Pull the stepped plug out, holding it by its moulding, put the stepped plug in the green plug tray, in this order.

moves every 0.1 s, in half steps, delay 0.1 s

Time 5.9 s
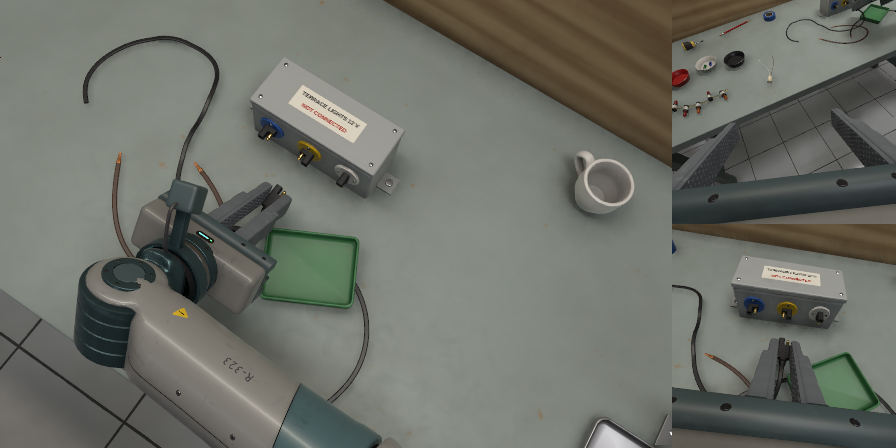C571 R495674318542565563583500444016e527607220 L327634295559565547562501421128e236649229

R524480461496552507500
R528480454494560508500
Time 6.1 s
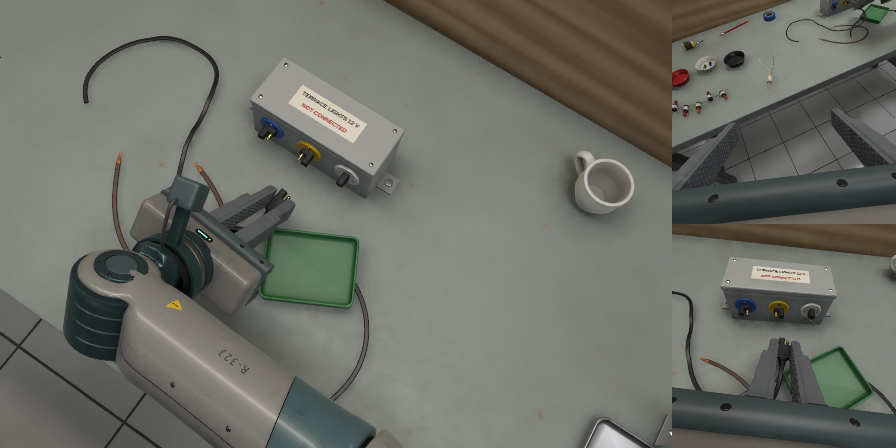C571 R497673316548567557576501435016e526608221 L327634295559565547562501421128e236649229

R530480450493564510500
R531486449493566510500
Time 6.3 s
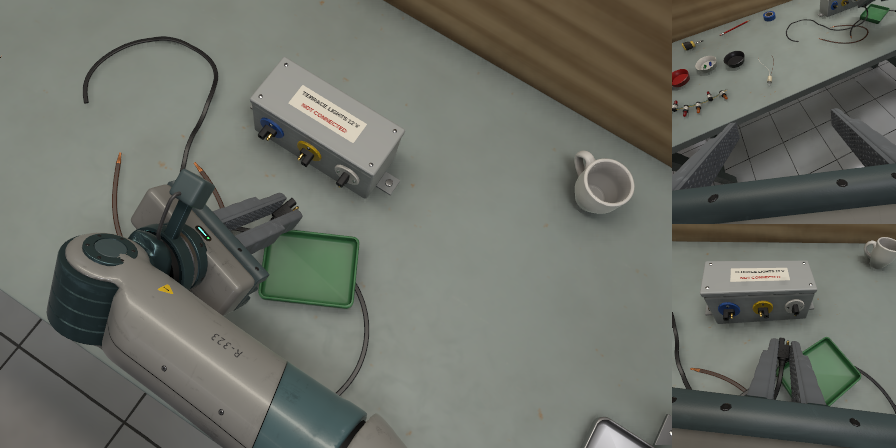C571 R499672312554569548564502424016e525609224 L327634295559565547562501421128e236649229

R531494446493566510500
R530502444493564510500
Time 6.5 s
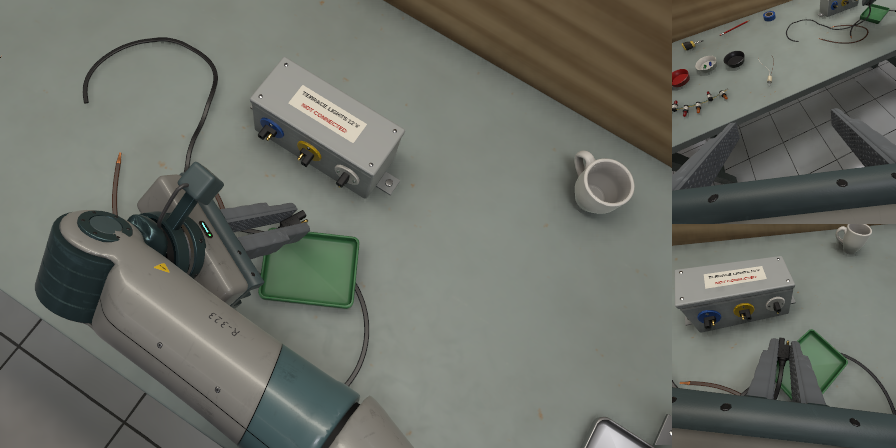C571 R502671308560572536550502413016e524611226 L327634295559565547562501421128e236649229

R528512446493562510500e486512529
R527526455496550507500e490510521
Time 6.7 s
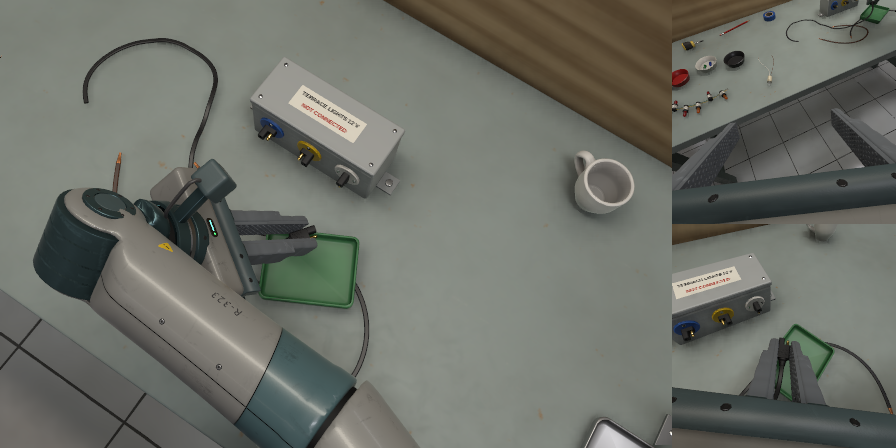C571 R504671304563574524534502406016e523613229 L327634295559565547562501421128e236649229

R522540468496536504500
R518546481
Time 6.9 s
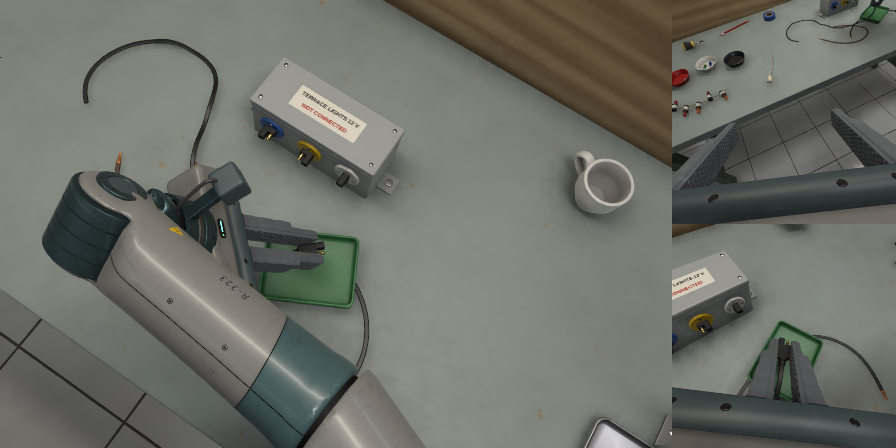C571 R507673301564576514521501402016e523613230 L327634295559565547562501421128e236649229

R513544490
R509530495
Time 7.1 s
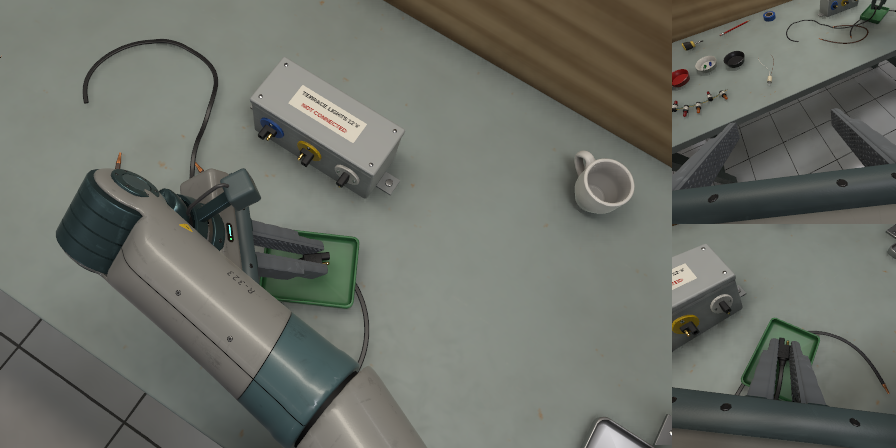C571 R508677300564576510515500401016e522614231 L327634295559565547562501421128e236649229

hold
hold
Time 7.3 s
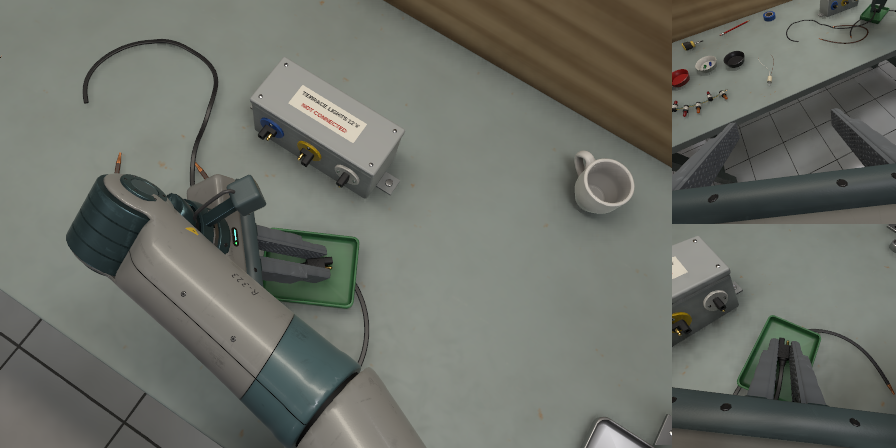C571 R509680299564576510515500401016e522615231 L327634295559565547562501421128e236649229

hold
R499498499
hold
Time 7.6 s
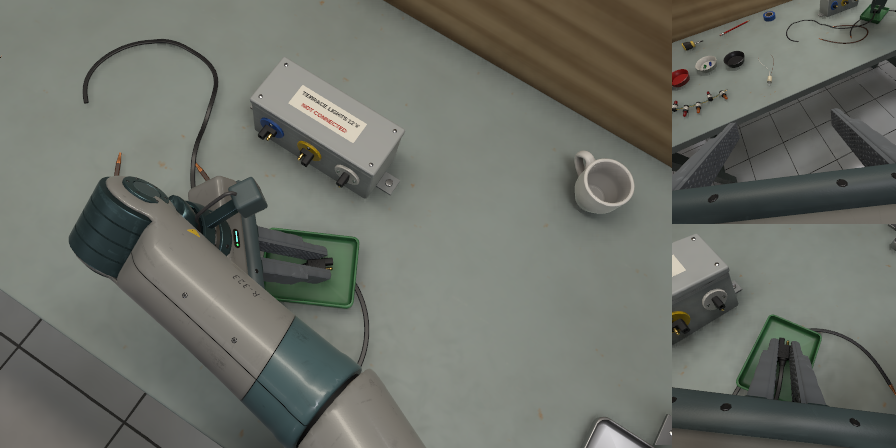C571 R509680299564576510515500401016e522615231 L327634295559565547562501421128e236649229

R499498499500500500517
hold
